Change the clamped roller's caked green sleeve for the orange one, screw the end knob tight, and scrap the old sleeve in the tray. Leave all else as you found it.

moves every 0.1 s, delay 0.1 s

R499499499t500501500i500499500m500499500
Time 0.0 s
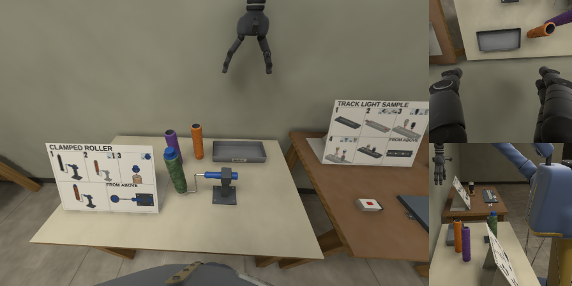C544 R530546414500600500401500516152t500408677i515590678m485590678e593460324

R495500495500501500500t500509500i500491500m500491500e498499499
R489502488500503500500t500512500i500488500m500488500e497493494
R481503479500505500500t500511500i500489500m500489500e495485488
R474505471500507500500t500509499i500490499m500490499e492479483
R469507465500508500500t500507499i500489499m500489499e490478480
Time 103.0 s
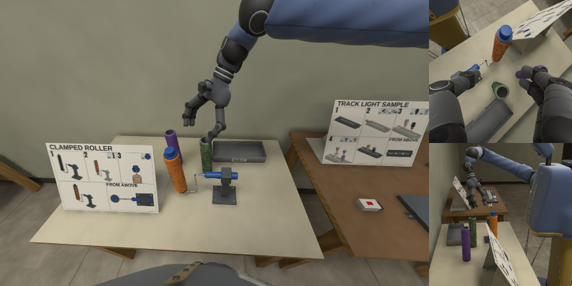C544 R484579353455585474432486572083t500446676i515552678m485552678e624504337

R526515520490509513500
R524517519490508512500e541549482
R522521518489508512500e535549482
R521524517489509513500e534553479
R519528515490509513500e531555478
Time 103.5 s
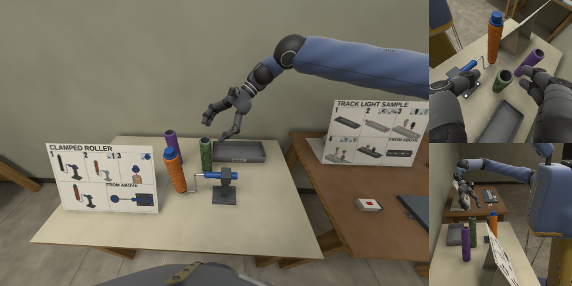C544 R497589364432566467448488584083t500446676i515552678m485552678e646531328

R517530512490509513500e527554477
R513532510490509513500e523553477
R510533507490509514500e520555476
R506534504490508513500e515555476
R504533502491508512500e512551477
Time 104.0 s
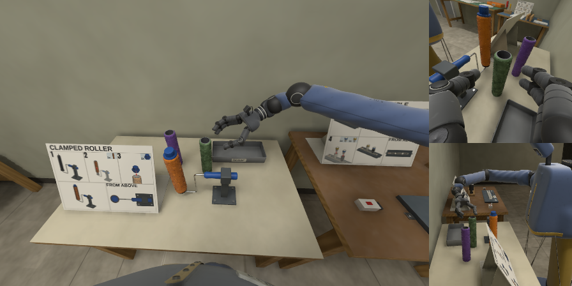C544 R505606370414540470465495593083t500446676i515552678m485552678e660560317

R502526501493507510500e509540481
R501515500495505507500
R499507499
hold
hold
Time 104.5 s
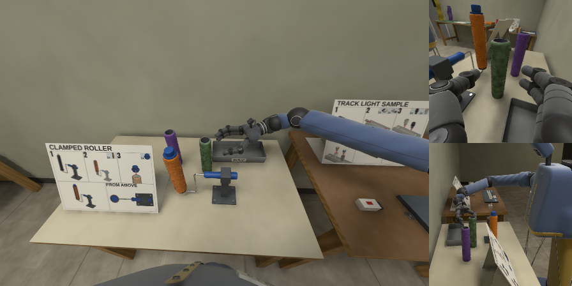C544 R506615371407526474473500596083t500446676i515552678m485552678e663577309

hold
R494504496t500504500i500496500m500496500
R487509492i500497500m500497500
R479515490t500513499i500490499m500490499
R473519491t500503500i500498500m500498500
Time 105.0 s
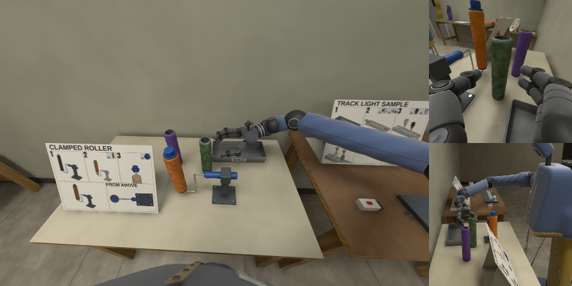C544 R502618369407526474473500596077t500450676i515550678m485550678e662579309

R472521492t500512499i500491499m500491499
R475518492t500496500i500502500m500502500e488514509
R482513494e492508506
R488508496
R494503497
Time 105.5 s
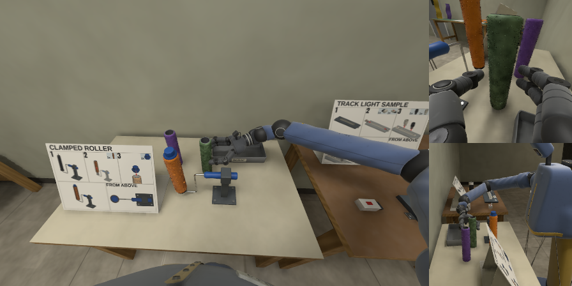C544 R490629365407526474473500596071t500453676i515546678m485546678e656587315

hold
R499499500
hold
R499499499t500504500i500496500m500496500
Rt500512500i500488500m500488500
hold
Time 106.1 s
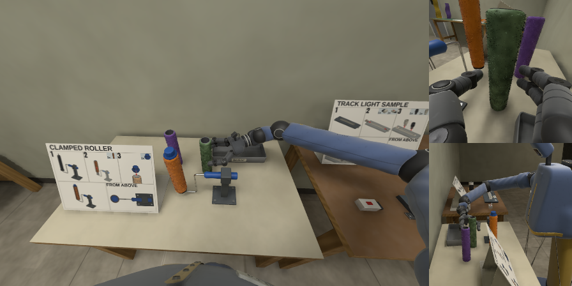C544 R489629365407526474473500596070t500453676i515546678m485546678e655587315

Rt500512500i500488500m500488500
Rt500501500i500499500m500499500
Rt500510497i500493498m500494498
Rt500521494i500485496m500486496
Rt500526492i500480495m500481495
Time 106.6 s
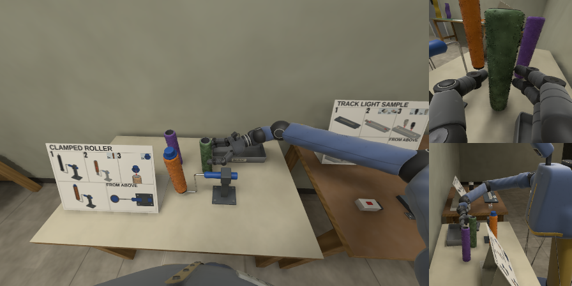C544 R489629365407526474473500596051t500463676i515537678m485536678e655587315

R499497499i500480495
R499489499t500527491i500476494m500478495
R499480500501499500500
R499473500505495501500
R498468500509491501500i500477494e496475513
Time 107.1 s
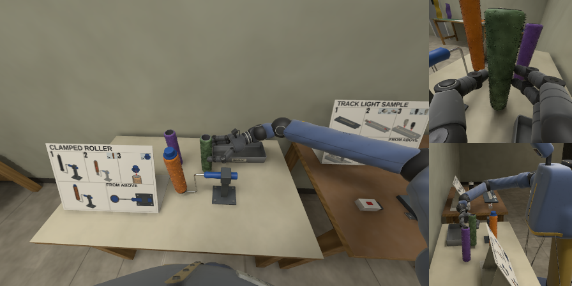C544 R489624365407526473472499596049t500464676i515536678m485535678e656586315

R498466500512488501500e493468517
R498467500513487501500e490468519
R499468500513486502500e489466518
R500467501513486502500e488464519
R499466501513486501500e486461519
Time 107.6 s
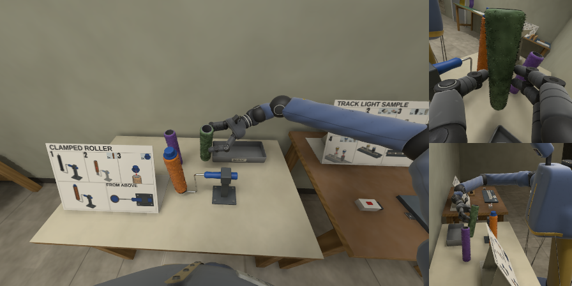C544 R490606365414531459451476584049t500464676i515536678m485535678e652570324

R499467501513486501500e485459518
R499467501513487501500e485458514
R499467501514487501500e486455513
R501468502514486501500e484451512
R501467502513486501500e482450510
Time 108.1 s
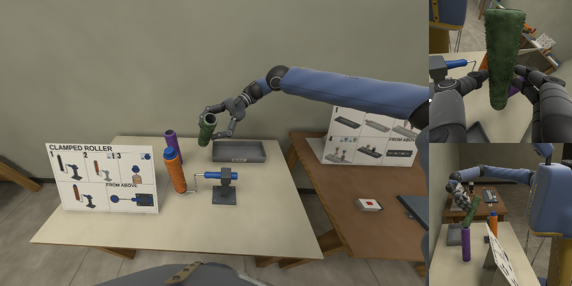C544 R490589366425541448434455560049t500464676i515536678m485535678e644547332

R502467502513486501500e482448507
R503468503513486501500e482445504
R504468504513487501500
R506469506513487501500
R511475508514486501500
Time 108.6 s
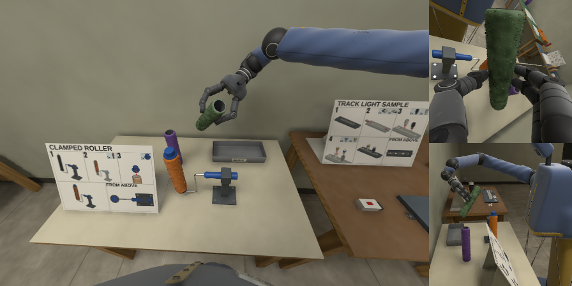C544 R494572368438553442424442529049t500464676i515536678m485535678e635518335

R515482511514486501500
R518495513513487501500
R519508514513487501500
R518517513514486501500
R515521511514486501500
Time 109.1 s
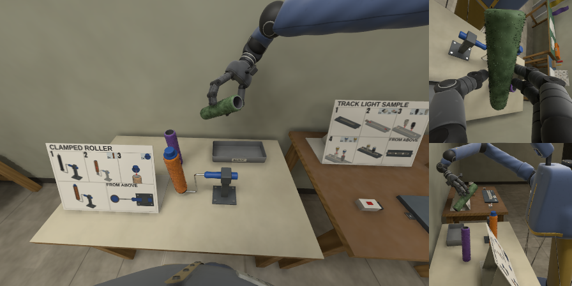C544 R504569375450565443424436493049t500464676i515536678m485535678e623490331

R513524509514487500500e473469496
R512525508514487500500e475473496
R512525508514487501500
R512525508514487501500
R511525507514487501500
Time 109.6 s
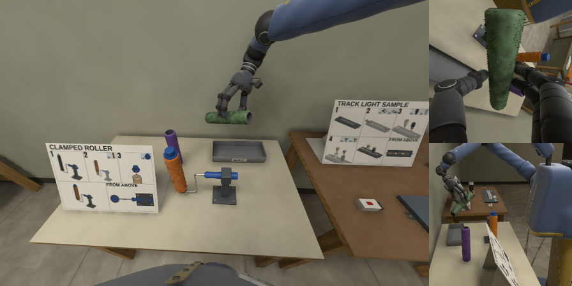C544 R512583381462578450432440458049t500464676i515536678m485535678e611476328

R511525507514487501500e489493500
R511525507514487501500e498503503
R511524507514487501500e506511506
R511524507514487501500e512516506
R511525507514488501500e512515504
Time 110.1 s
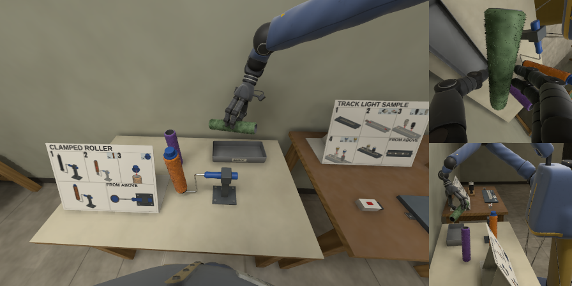C544 R519598386470588463449452428049t500464676i515536678m485535678e608475329

R512525507514488501500e514516503
R511524506514487501500e515517503
R511524507514487501500e518520503
R512525507514487501500e519520502
R512525506514487501500e519519500
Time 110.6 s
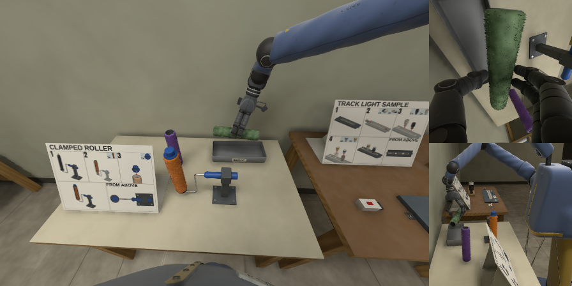C544 R526613391475595480471472408049t500464676i515536678m485535678e617483330

R510525506514487501500e522524500
R509526505514487502500e520523500
R508525504513488502500e518517498
R505518502510492501500e514516499
R502511500506495500500e512516500
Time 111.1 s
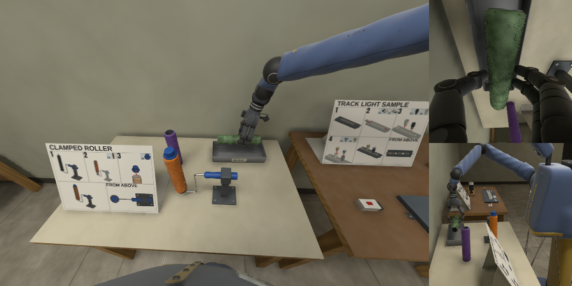C544 R532628394474597497495496400049t500464676i515536678m485535678e626494330

R499504499503497500500e507510500
R499500499e503504500
hold
hold
R502506501500501502500
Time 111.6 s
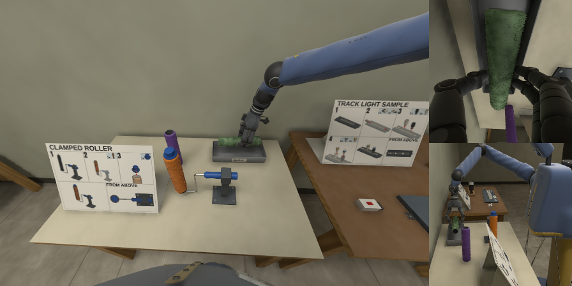C544 R532630394474597500498500400049t500464676i515536678m485535678e629497330

R505513503500501503500
R506515502500501503500
R504515501501500503500
R501518500501500502500
R500522499e505523506
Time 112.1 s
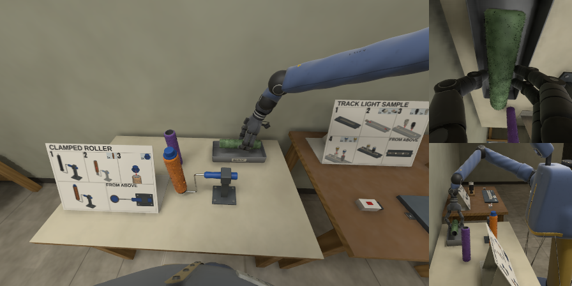C544 R535638396469595501498500400049t500464676i515536678m485535678e634504330

R499521500e506530507
R499518499e505526506
R499512499
R499507499
R499503499
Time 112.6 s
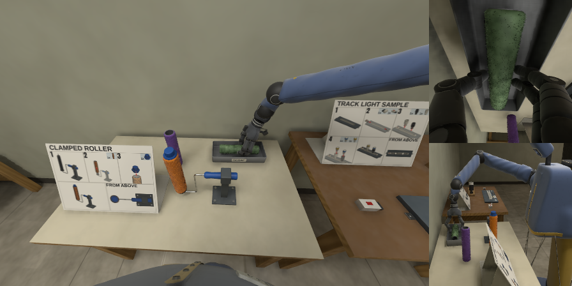C544 R535648396469595501497500400049t500464676i515536678m485535678e636515332

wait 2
Rt500521494i500483496m500484496
Rt500507499i500494499m500494499
Rt500499500i500501500m500501500
R499498499t500498500i500502500m500502500
Rt500497500i500503500m500503500
R499496499m500503500
R499488499i500502500
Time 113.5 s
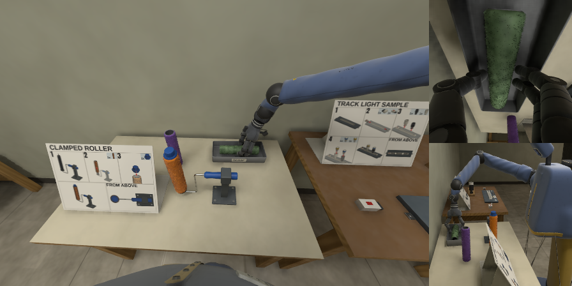C544 R535649396469595501497500400054t500461676i515539678m485537678e636515333

R499478499t500499500i500501500m500502500
R499464499t500499500
R499453499e501473488
R499447499t500499500m500501500
R498445499t500499500
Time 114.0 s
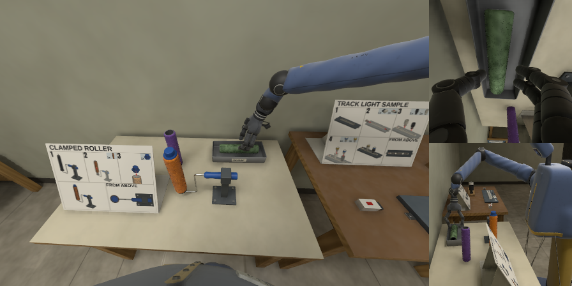C544 R535634396469595501497501400058t500459676i515540678m485540678e637507328

R499449500
R499454500e497477489
R498466500
R498479499
R499490500
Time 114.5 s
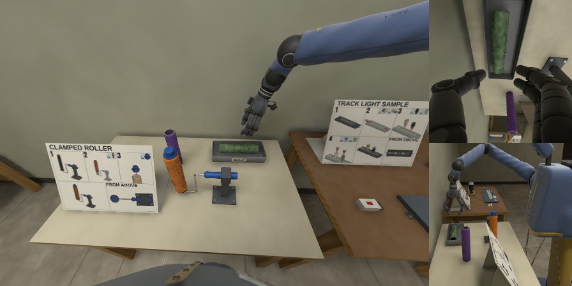C544 R535608396469595501497501400059t500459676i515540678m485540678e637493321

hold
hold
hold
hold
hold
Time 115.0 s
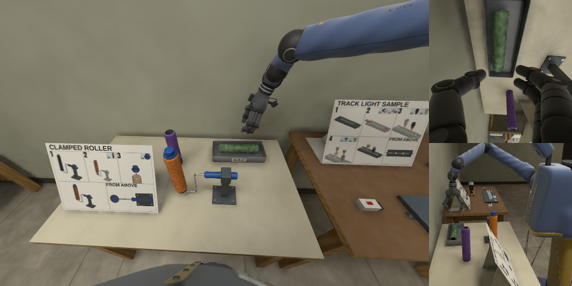C544 R535606396469595501497500400059t500459676i515540678m485540678e637492321

hold
hold
hold
hold
hold
